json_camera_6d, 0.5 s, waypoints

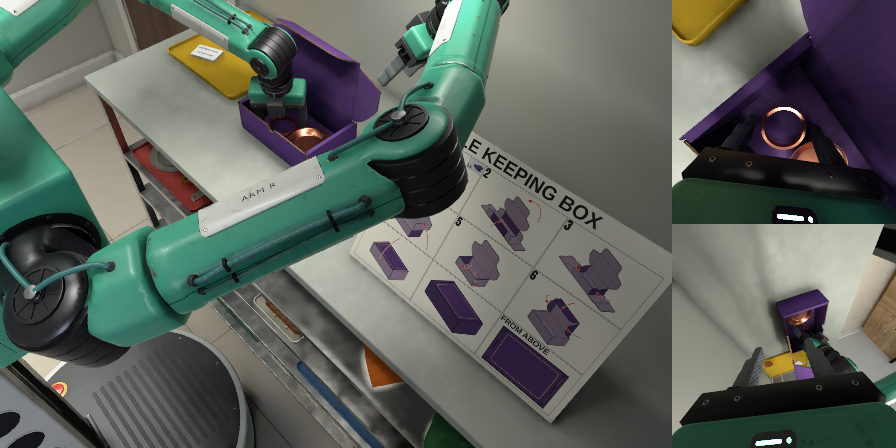R 111 -268 964, -47 33 82, -72 40 -57, 60. L -116 -221 1179, 1 45 89, 100 7 -4, 80. Base. Camera 802, 0 -62 -78
{"right": {"position": [0.111, -0.268, 0.964], "rotation": [0.512, 0.858, -0.045, -0.716, 0.397, -0.575], "gripper": 0.060}, "left": {"position": [-0.116, -0.221, 1.179], "rotation": [0.078, -0.892, 0.446, 0.997, 0.065, -0.044], "gripper": 0.080}, "base": [0.000, 0.000, 0.000]}

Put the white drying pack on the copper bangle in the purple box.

{"right": {"position": [0.111, -0.268, 0.964], "rotation": [0.513, 0.857, -0.046, -0.716, 0.397, -0.574], "gripper": 0.060}, "left": {"position": [-0.133, -0.268, 1.114], "rotation": [0.170, -0.915, 0.365, 0.984, 0.141, -0.107], "gripper": 0.080}, "base": [0.000, 0.000, 0.000]}
